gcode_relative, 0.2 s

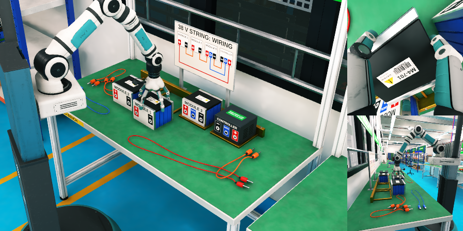R 574 109 102, 0 1 -100, 94 33 0, 139, tips 0 -92 145, 78 -26 148, 34 61 151, -37 60 151, -93 -31 141. Base. Camera -284 -1837 1394, 37 75 -54, 90 -44 1

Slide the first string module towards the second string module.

G91 G1 X10.8 Y4.9 Z0.0 A0.0 B0.0 C0.0 S123.9
